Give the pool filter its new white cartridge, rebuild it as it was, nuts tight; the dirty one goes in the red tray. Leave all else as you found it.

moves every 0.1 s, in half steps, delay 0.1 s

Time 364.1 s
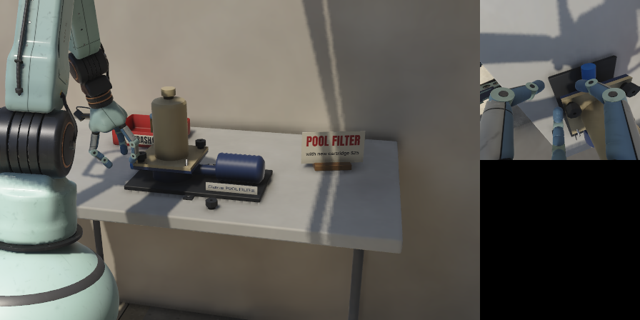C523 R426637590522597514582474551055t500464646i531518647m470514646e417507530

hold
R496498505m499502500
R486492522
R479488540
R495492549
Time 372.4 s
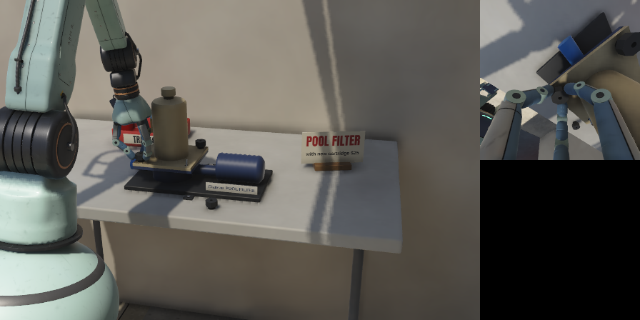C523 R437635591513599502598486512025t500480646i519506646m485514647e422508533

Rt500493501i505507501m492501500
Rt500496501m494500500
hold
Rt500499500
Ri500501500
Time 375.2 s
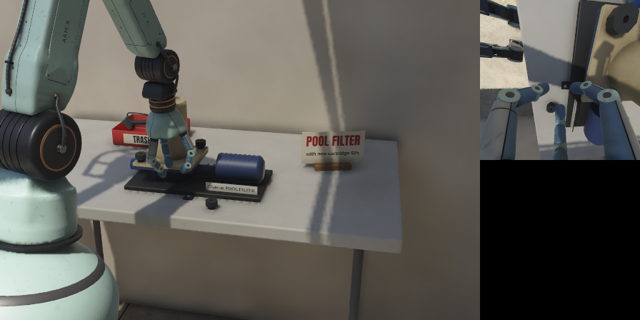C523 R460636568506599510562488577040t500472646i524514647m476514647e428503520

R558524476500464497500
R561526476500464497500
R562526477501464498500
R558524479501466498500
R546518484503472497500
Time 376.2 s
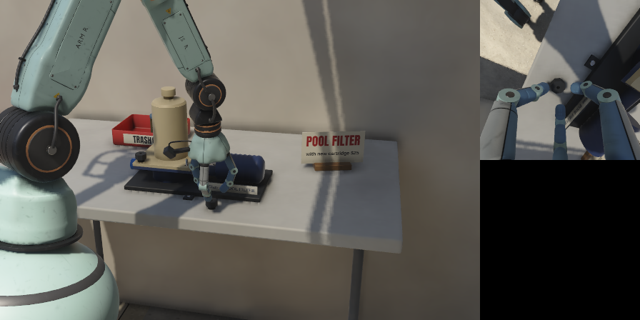C523 R482646560502599513522486596040t500472646i524514647m476514647e444510525

R500500500
R500500500501498498500
hold
R500500500500500500500
hold
hold
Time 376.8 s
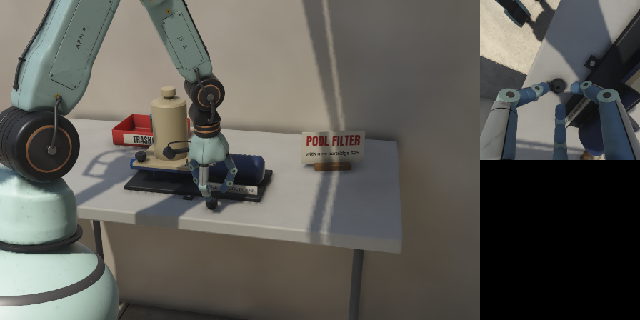C523 R482646560503599514522486597040t500472646i524514647m476514647e444510525

R500512500
R501526498t500504500i496498500m504497500
R501532498
R500530500t500504500i496497500m504497500
R498520499t500504500i496497500m504497500
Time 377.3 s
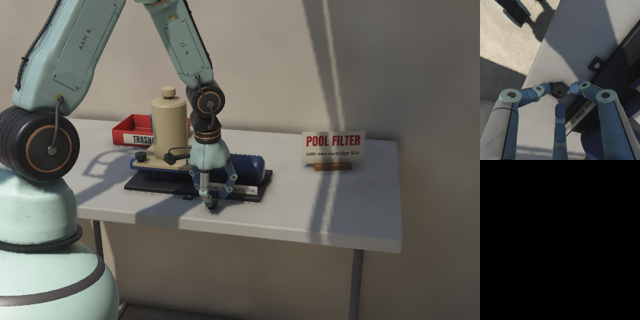C523 R483650560503599514522486597034t500475646i522513647m479512647e446513527

R498510499t500504500i496497500m504497500
R500504500t500504500i495498500m504498500
Rt500504500i499500500m501500500
Rt500504498i493496496m508496496
Rt500510495i485491491m515491491
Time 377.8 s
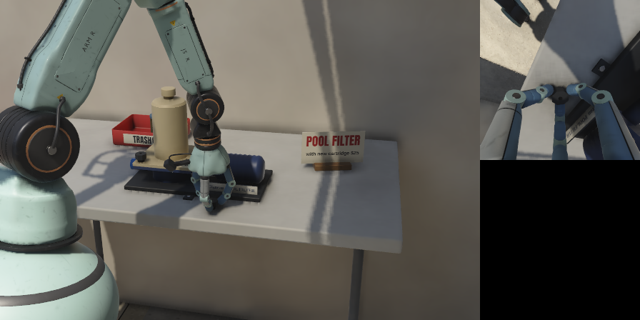C523 R482653560503599514522486597025t500480647i518510647m482510647e448514529

Rt500514492i479488487m521487487
Ri481489489m520489488
Ri481490490m520489489
R500496500
R500488500t500513494
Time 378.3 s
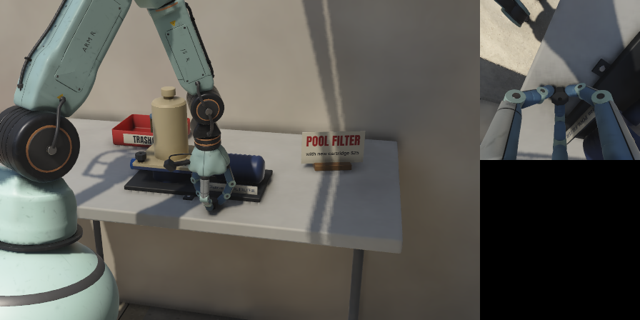C523 R482653560503599514522486597022t500481645i516509645m483509646e448514529

R500478500
R500470500500498500500
R499468502498488499500
R498466506497478500500
R494466510497470500500
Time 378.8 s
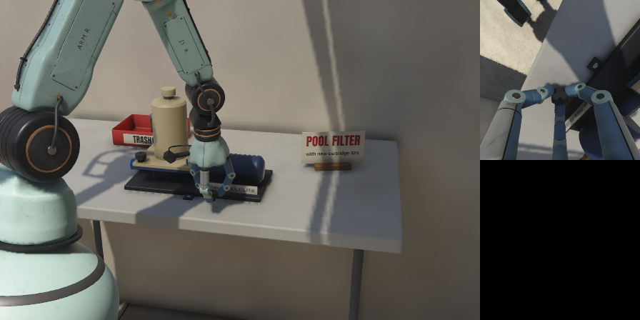C523 R482647560503599514518486597022t500481645i516509646m483509646e444511526

R491466516497464500500
R486468522499462502500
R485470527500464500500
R481474528500464500500
R479478530499464502500
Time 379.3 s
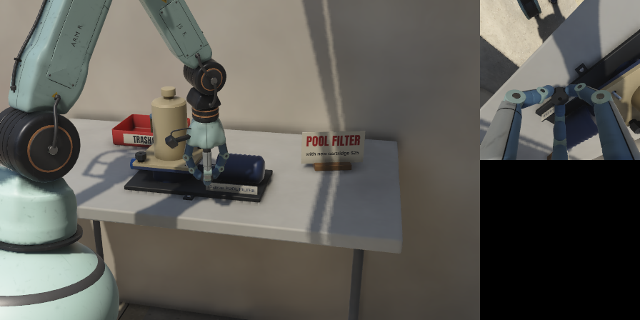C523 R479638565499599512486488598022t500481645i516509646m483509646e439508523

R481478531499464502500
R481478531500464500500i481492490
R481480531502464501500
R479482533502464501500
R479482533502464501500
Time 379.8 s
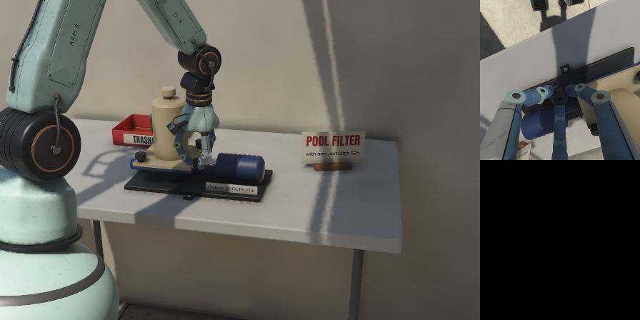C523 R474632573495599510454488588022t500481645i516509646m483509646e436507523

R479482533502464501500
R479482533502464501500
R481484531503464503500
R483488525503472503500
R488490516502482501500
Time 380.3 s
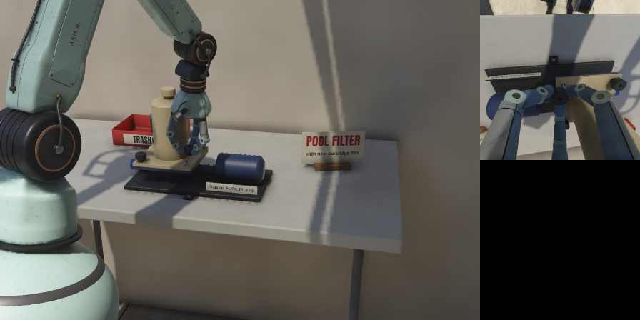C523 R468627581490599509427487567022t500481645i516509646m483509646e435507525

R495494509500490500500
hold
hold
hold
hold
R498516499
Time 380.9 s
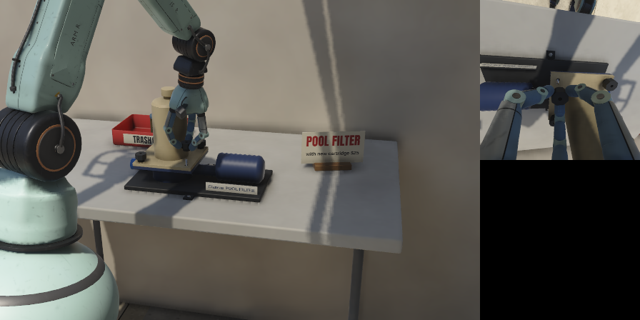C523 R467626584489599508422486561022t500481645i516509646m483509646e435508526

R498530499500500497500
R499528502
R500516500
R500508500498500499500
R500508500
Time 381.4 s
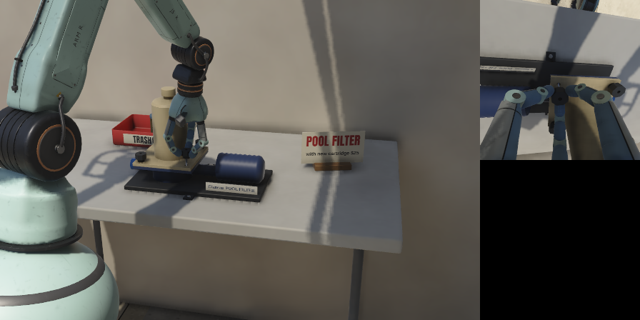C523 R466631584490599508421487561022t500481645i516509646m483509646e436509528

R500508500
R501506498
hold
R500502500
hold
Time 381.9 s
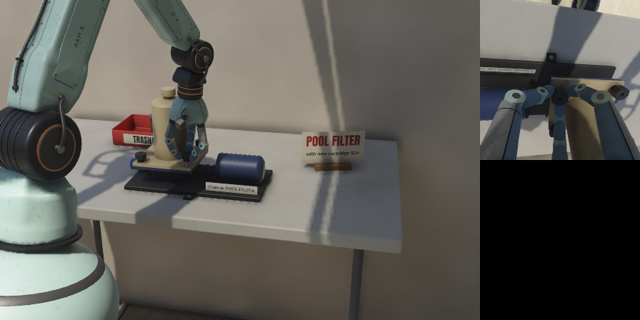C523 R467632584491599507421488561022t500481645i516509646m483509646e436510529

hold
R500504500
R498508499500502500500
R498510499500512500500
R500506500500524500500
R500504500501532498500
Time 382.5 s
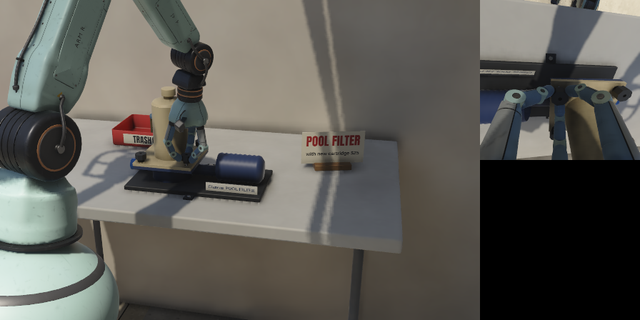C523 R466634584491599508424488564022t500481645i516509646m483509646e437510530

R500502500501536498500
R500500500500536500500
R500500500500536500500
R498500499500536500500
R498500499500538500500
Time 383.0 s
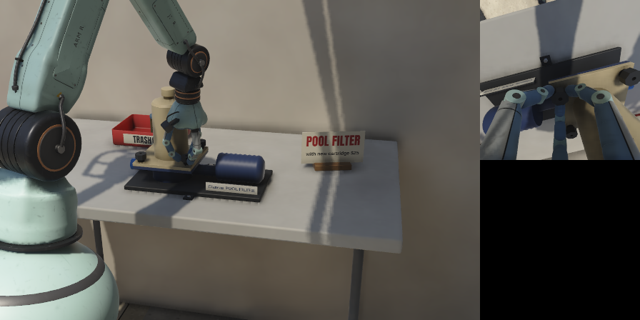C523 R466635584494599511448488584022t500481645i516509646m483510646e436509529

R500500500501538498500m520488488
R500500500501534498500
R500500500502520501500
hold
hold
